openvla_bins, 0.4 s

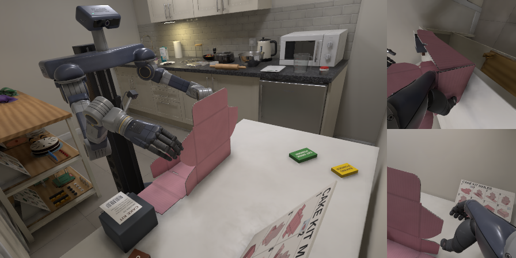R -69 59 663, 61 62 49, 66 -5 -75, 63, tips 15 8 124, 21 85 126, 4 86 125, -12 86 122, -27 88 109. L 115 65 976, 68 73 0, 63 -58 51, 4, tips 15 -40 122, 19 -60 124, 5 -57 125, -12 -56 121, -27 -57 110. Base. Camera 546, -11 -89 -45

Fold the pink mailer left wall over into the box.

128 128 128 128 128 128 167 128 128 128 128 128 128 128 128 128 128 128 128 128 128 128 128 127 128 106 121 146 0 127 127 128 128 128 128 128 129 127 128 132 127 128 128 128 128 128 128
